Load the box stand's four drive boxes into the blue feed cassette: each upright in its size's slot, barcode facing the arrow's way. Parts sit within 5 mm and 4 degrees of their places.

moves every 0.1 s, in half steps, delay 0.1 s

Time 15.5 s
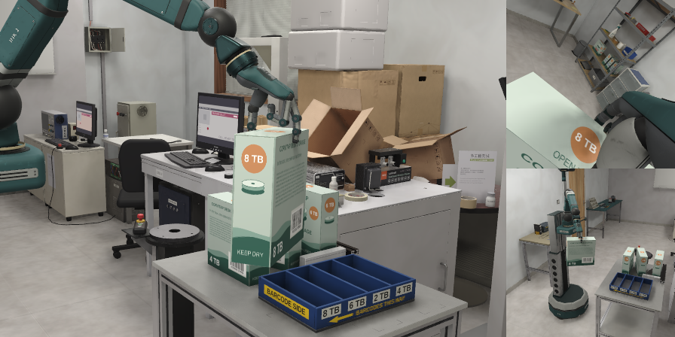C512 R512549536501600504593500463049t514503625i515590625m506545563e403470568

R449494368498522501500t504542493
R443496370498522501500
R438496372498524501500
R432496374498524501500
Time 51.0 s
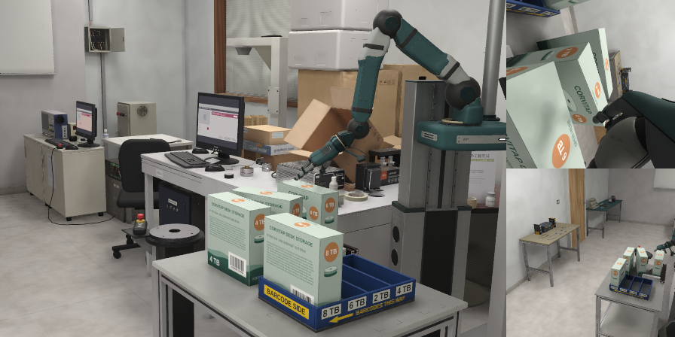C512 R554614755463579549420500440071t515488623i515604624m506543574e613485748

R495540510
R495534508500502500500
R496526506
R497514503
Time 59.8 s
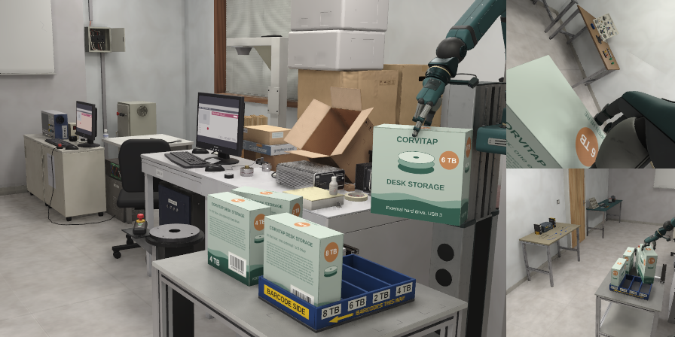C512 R613558635480597513444500417050t516502625i517589626m506545563e696461702

B565496437
R502494499 B567496433
B569496432
B570495431
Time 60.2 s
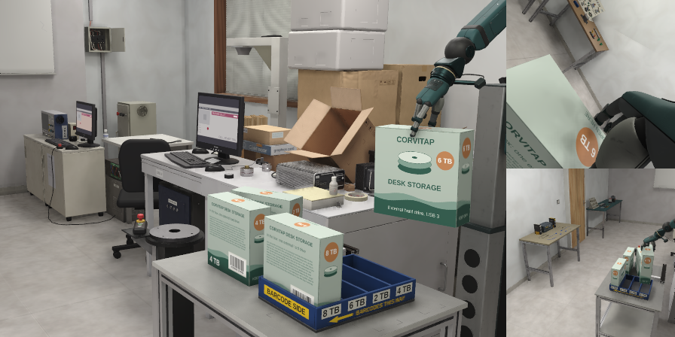C512 R614558634483597517429500429050t516502625i517589626m506545563e708461683

B572495428
B573495429
B574495429
B574495427
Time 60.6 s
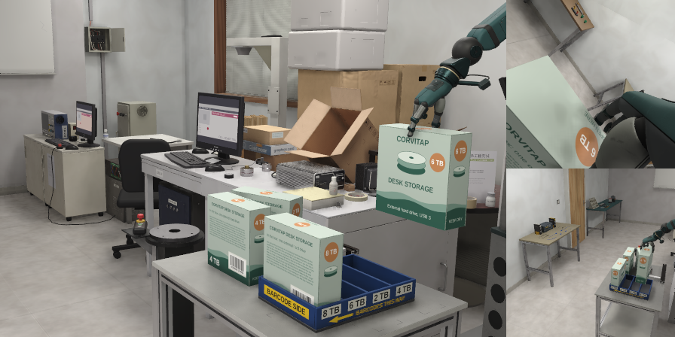C512 R613558632487597520416500446050t516502625i517589626m506545563e716461660

B573494428
R500492500 B573494428
B572495431
B571495433
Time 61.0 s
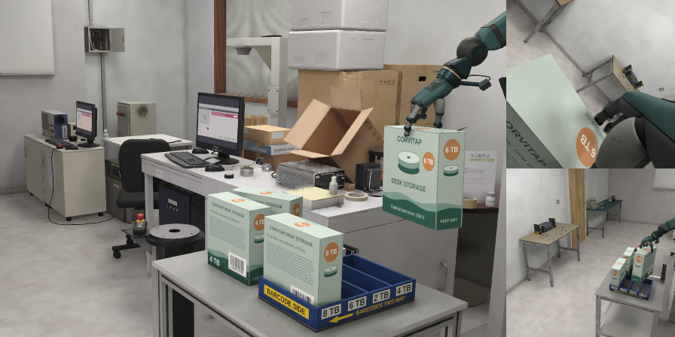C512 R613558631493597522405500469050t516502625i517589626m506545563e719461635

B569495434
B567495436
B565496439
B562496443
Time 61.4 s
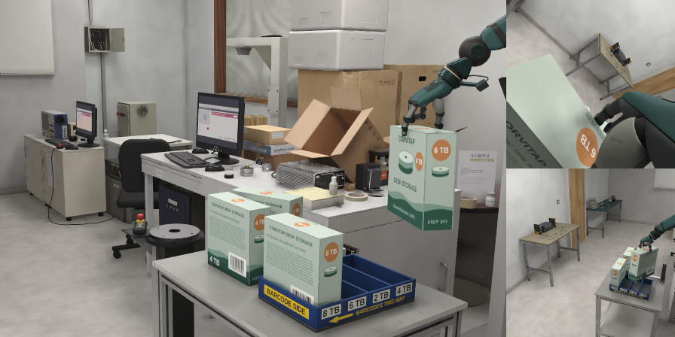C512 R612558630498597524400500490050t516502625i517589626m506545563e717461611

B559497445
B555497449
B552497452
R501492497 B548498455
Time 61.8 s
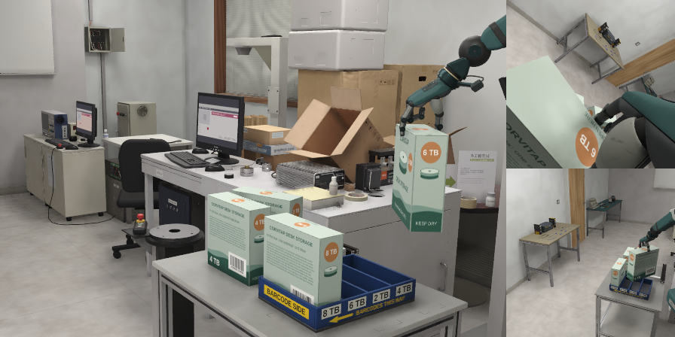C512 R611558629502597524400500508050t516502625i517589626m506545563e711461592

B544498461
B539498465
B535499469
B530499474
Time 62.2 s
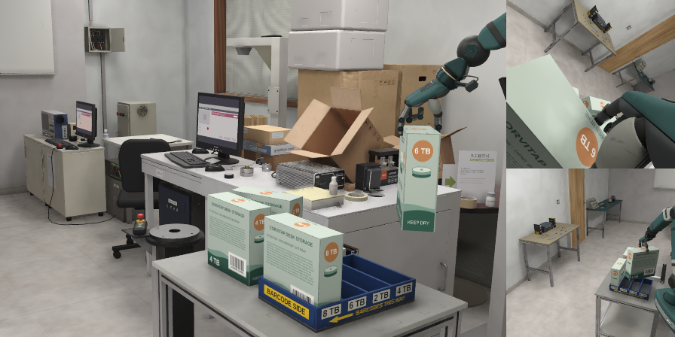C512 R610558628505597523402500519050t516502625i517589626m506545563e704461578

B525499479
B520500484
R501492497 B515500489
B510500491
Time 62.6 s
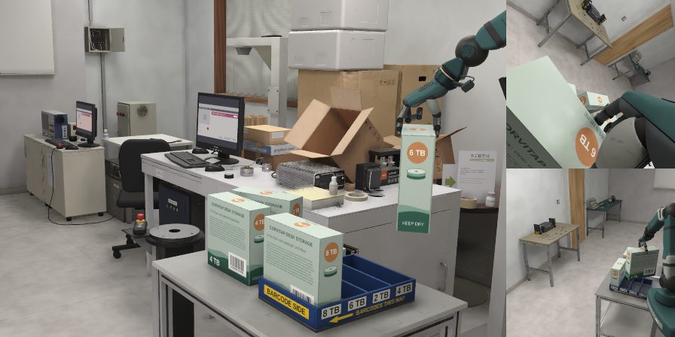C512 R609558627506597523404500527050t516502625i517589626m506545563e699461570

hold
B503500496
B507500493
B513500488
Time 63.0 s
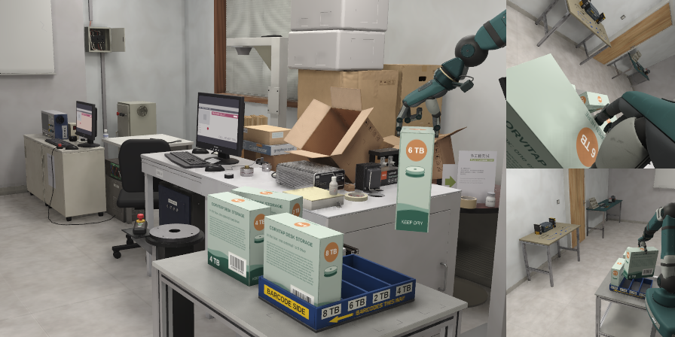C512 R609558627507597522404500528050t516502625i517589626m506545563e698461568

B520500485
B527499483
B533499480
R501494497 B539499477
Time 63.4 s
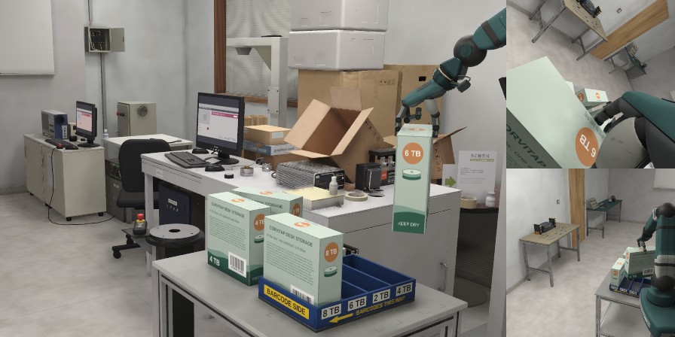C512 R608558625508597522406500534050t516502625i517589626m506545563e694461563

Rt503543494 B544499473
B549499468
B554499464
R499492498 B559498460
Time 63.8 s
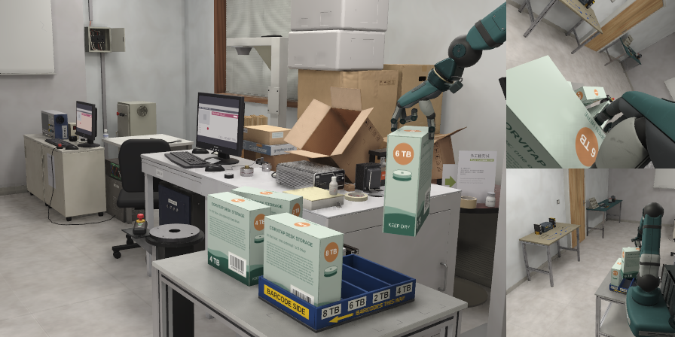C512 R603558620510597521409500542050t516502625i517589626m506545563e684461550

B562498457
B565498456
B568497453
B570497450
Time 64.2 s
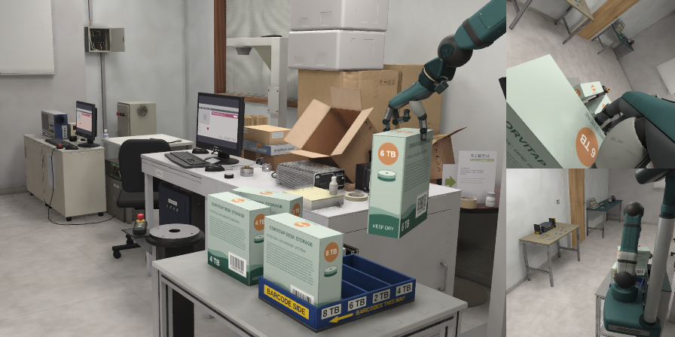C512 R597558613513597520416500554050t516502625i517589626m506545563e668461534

B571497450
B572497450
B572497449
B572496449
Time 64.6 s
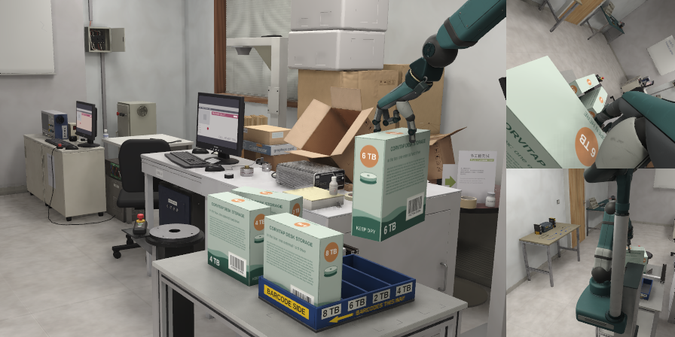C512 R589558607516597518425500566050t516502625i517589626m506545563e647461518

B571496450
B569497453
B567497455
B564497455
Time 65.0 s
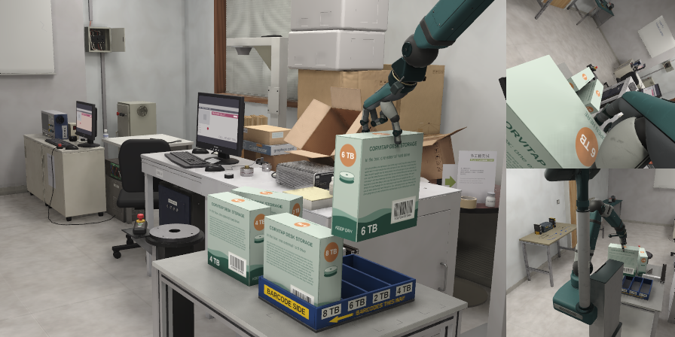C512 R580558602518597515436500577050t516502625i517589626m506545563e624461506

B561497458
B556497461
B552498465
B548498469
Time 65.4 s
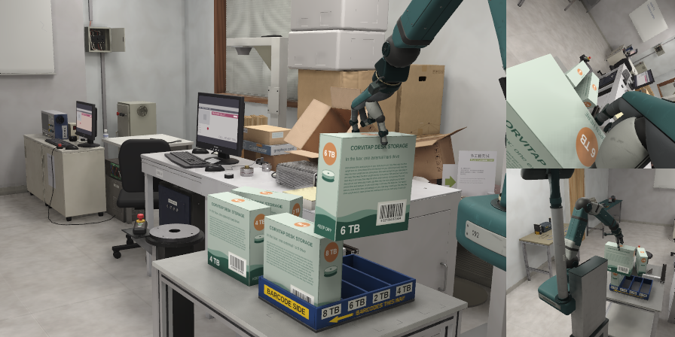C512 R573558600520597513445500584050t517502625i517589626m506545563e603461498

B543498472
B537499476
B531499482
B524499485
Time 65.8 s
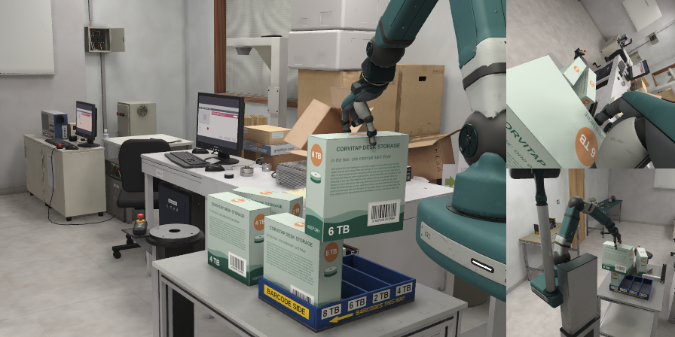C512 R566558599521597511454500589050t517502625i517589626m506545563e587461494

R499492498 B518499489
B512500494
hold
B503500497
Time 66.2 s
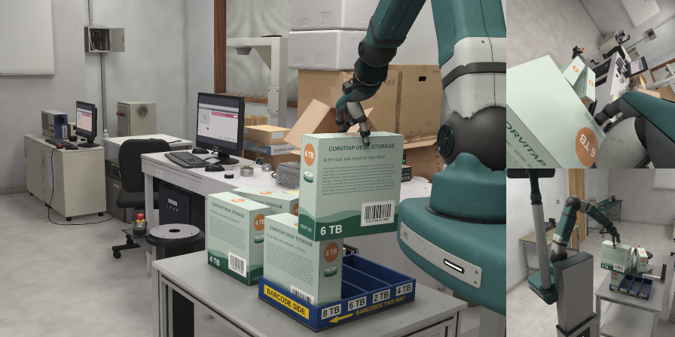C512 R563558598521597510457500590050t516502625i517589626m506545563e580461493

B506500491
B511499486
B517499483
B522499480
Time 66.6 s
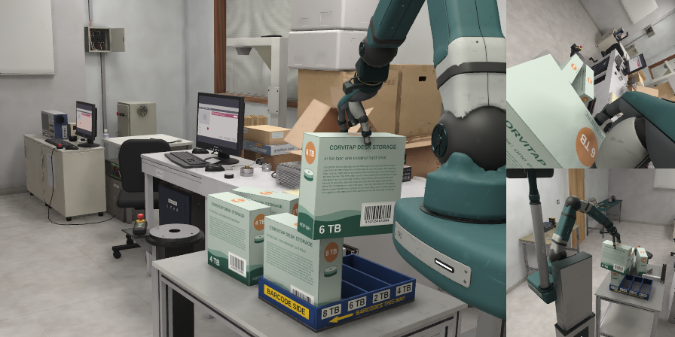C512 R565558598521597510459500591050t517502625i517589626m506545563e578461493

R499492498 B527499477
B532499473
B537499468
B541499463
